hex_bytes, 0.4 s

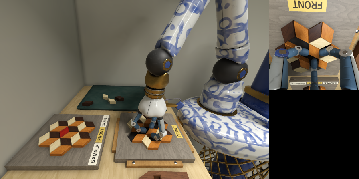R 67 315 334, -2 100 -2, -44 -3 -90, 26, tips 0 -23 132, 19 12 133, -15 9 130. Base. Camera 338, 2 41 91, 100 -5 0

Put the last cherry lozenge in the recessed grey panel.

800800800800800800CED8007CC81783C843820800800800800800800
